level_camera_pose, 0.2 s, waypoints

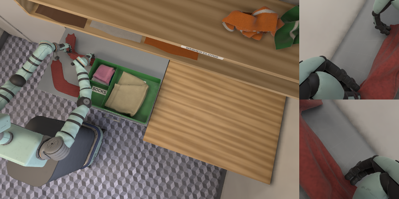R -461 1274 579, 0 100 0, 24 0 97, 46, tips 13 10 104, 18 68 105, 3 69 105. L -616 1231 638, 1 100 0, -68 0 -73, 0, tips 12 -32 105, 18 -43 105, 4 -42 105. Base. Camera 2073, 0 98 21, 100 0 0
R385819395500600500524500597046t500500500i500500500m500500500 L346808410501600500432500427000t500500500i500500500m500500500 B500500500

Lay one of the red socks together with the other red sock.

R385820395500600500524500597046 Lt500498500i500501500
